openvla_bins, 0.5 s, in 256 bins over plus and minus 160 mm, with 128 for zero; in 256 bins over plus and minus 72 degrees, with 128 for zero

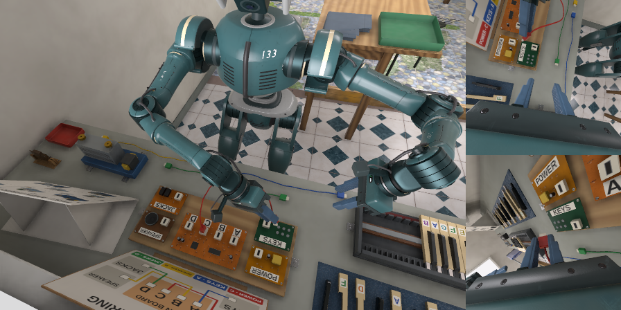R 101 170 662, 67 64 39, -53 4 85, 19. L 265 104 604, -42 39 82, 34 -77 54, 38. Base. Camera 770, -5 -61 -79

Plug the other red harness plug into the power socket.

109 144 118 187 175 168 20 128 128 128 128 128 128 88 128 128 128
